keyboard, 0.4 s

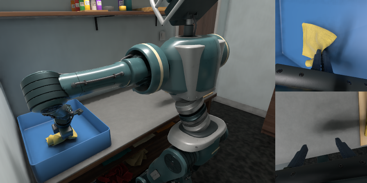R 158 408 1040, -4 100 6, 78 -1 62, 79. L -380 509 664, -31 87 39, 54 49 -68, 4. Base. Camera 570, -1 40 92, 100 4 0

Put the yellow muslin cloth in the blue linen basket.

L> d1 f1 s2 z2
